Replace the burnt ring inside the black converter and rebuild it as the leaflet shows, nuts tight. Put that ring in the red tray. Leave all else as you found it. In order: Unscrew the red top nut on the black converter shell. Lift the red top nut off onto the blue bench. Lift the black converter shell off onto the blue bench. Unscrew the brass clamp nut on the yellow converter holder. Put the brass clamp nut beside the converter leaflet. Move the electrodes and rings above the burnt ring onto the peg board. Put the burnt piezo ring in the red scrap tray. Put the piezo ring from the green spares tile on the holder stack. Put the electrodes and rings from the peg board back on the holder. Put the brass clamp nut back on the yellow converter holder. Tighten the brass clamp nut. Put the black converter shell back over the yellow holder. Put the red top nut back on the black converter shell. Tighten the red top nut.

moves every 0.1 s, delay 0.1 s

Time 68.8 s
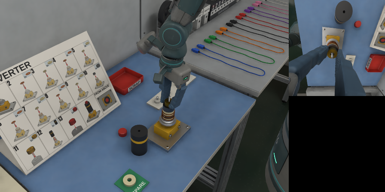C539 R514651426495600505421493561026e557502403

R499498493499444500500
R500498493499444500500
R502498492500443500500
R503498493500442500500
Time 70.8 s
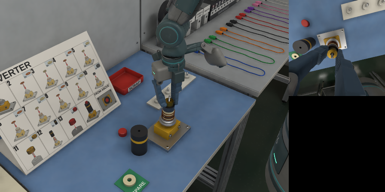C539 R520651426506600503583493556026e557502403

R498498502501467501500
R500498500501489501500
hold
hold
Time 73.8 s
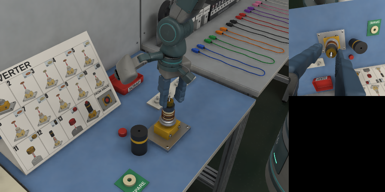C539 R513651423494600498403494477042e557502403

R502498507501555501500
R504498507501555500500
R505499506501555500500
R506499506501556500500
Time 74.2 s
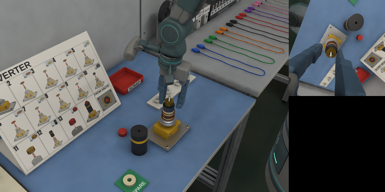C539 R514651426494600503418493558042e557502403

R507499504500556500500
R508499501500557500500
R508499499500551500474
R505499498501529499500
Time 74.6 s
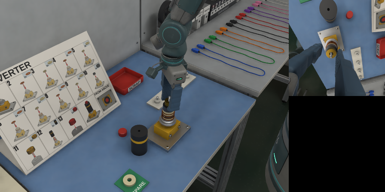C539 R516651427498600506489493599042e557502403

hold
hold
hold
hold
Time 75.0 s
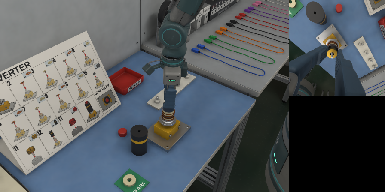C539 R517651427501600507505493600026e557502402

R500499500499493500500
R497499499499471500500
R495499498499451500500
R495498497499444501500
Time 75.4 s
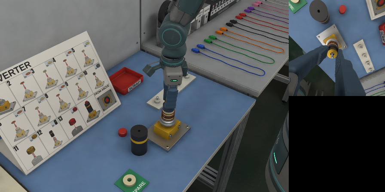C539 R516651427499600507475493597026e557502402

R495498495500444501500
R496498494500445500500
R497498494500445500500
R499498493500444500500
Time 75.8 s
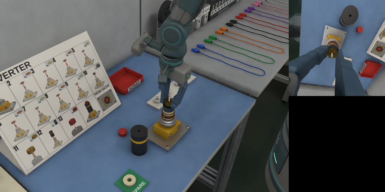C539 R514651425494600504411493546026e558501403

R500498493499444500500
R501499492499443500500
R503499493500442500500
R504498493500441500500
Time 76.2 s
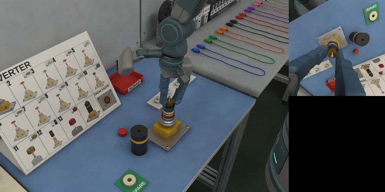C539 R514651422493600498407493463026e558502403

R505498494500442500500
R506498495500442500500
R507499497500441499500
R507499498500441499500
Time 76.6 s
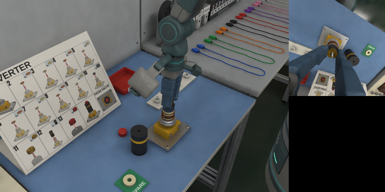C539 R516651420497600493470493405026e558502404

R507498500500442500500
R507499501501442500500
R506499503501441500500
R506499504501441499500
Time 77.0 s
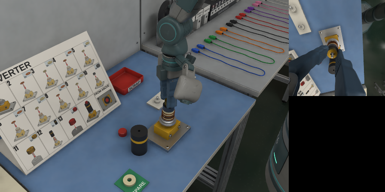C539 R519651421503600494555493417026e557502404

R504499505501442500500
R503499506501442500500
R502498506501441500500
R500498506501441500500
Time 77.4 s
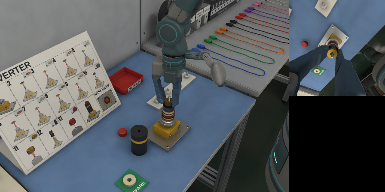C539 R520651423507600498599493490026e557502403

R499498506501441500500
R497498505501442500500
R496498505501445501500
R497498502501464501500
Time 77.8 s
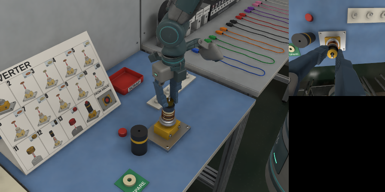C539 R520651426506600504571493570026e557502403

R499499501501486501500
hold
hold
R501499499501501500516
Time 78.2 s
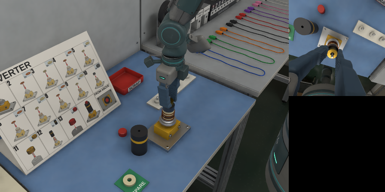C539 R519651427504600505553493584026e557502403

hold
hold
R501499499500500500500
R501499499500502500500
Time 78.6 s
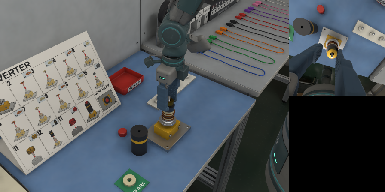C539 R519651427504600506554493584042e557502403

R504499498500520500500
R506499497500541500500
R507499495500551500500
R505498493500552500500
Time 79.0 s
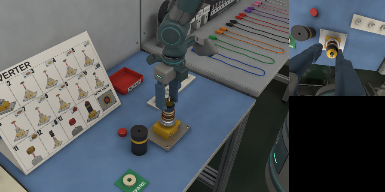C539 R520651426506600504583493556042e557502403

R503498492500552500500
R501499492500552500500
R500499492499552501500
R498499492499552501500
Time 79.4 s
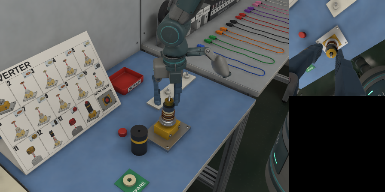C539 R521650423507600499598493480042e557502403

R497499493499552500500
R496499493499552500500
R495499495500552500500
R494499496500552501500
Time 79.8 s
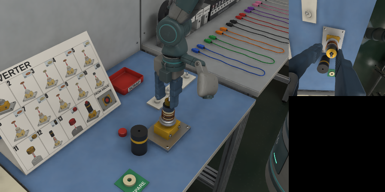C539 R519650420504600494554493416042e557502403

R493499497500552501500
R494498499499552501500
R493498500499552501500
R494499502500552501500
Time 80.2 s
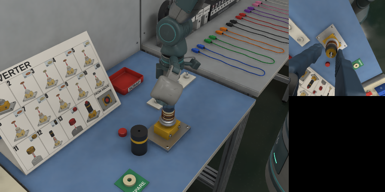C539 R516650420499600493478493403042e558502403

R495499504500552500500
R497499505500550500474
R499499504500532501500
R501499501501511501500
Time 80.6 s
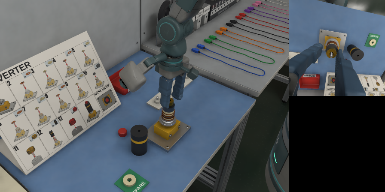C539 R514651422495600495418493444042e558502404

hold
R501498499500500500500
hold
R501498499500497500500
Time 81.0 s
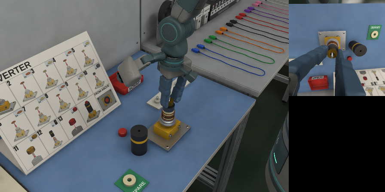C539 R514651422494600496415493447026e558501404

R502498497500480500500
R504498496500460500500
R505498496501449500500
R506498497501448500500
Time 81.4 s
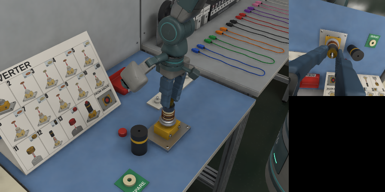C539 R515651421496600494443493418026e558502404

R506498498500448499500
R507498499500448499500
R507498500501447500500
R506498501501447500500
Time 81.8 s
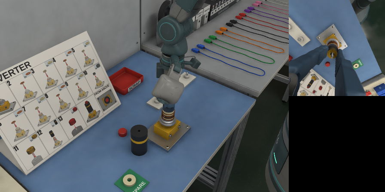C539 R518651420501600493519493402026e558502404

R506498503501448499500
R505498504501448499500
R504498504501447500500
R503497505501447500500
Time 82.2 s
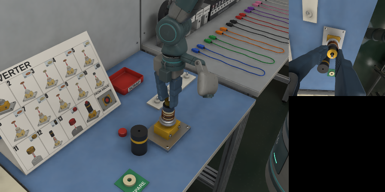C539 R520650422506600495583493445026e557502403

R502497505501448500500
R501497505501448500500
R500497506501448500500
R499497505501448500500
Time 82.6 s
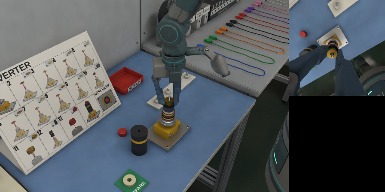C539 R520650424507600501598493521026e557502403

R498498505501448500500
R497498504501450500500
R498498502500468500500
R500498500500488500500
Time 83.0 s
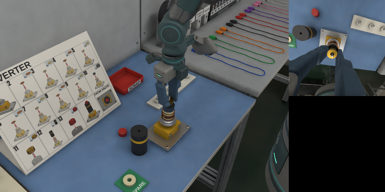C539 R519649426504600505557493582026e558501402

hold
hold
R501484499
R500471500500503500500
